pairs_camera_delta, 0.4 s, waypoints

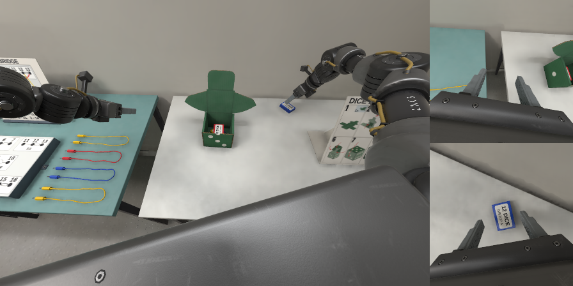R 429 -245 820, -20 28 94, 83 -47 31, 76. L -345 -130 569, 20 -16 97, 96 25 -16, 62. Base. Camera 630, 0 -55 -84

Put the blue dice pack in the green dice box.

R: position x=+1 y=+29 z=+48 rotation rx=-0.1 ry=-0.3 rz=-0.5 | L: position x=+0 y=+0 z=+0 | base forward=+0 left=+0 turn_left=+0.0
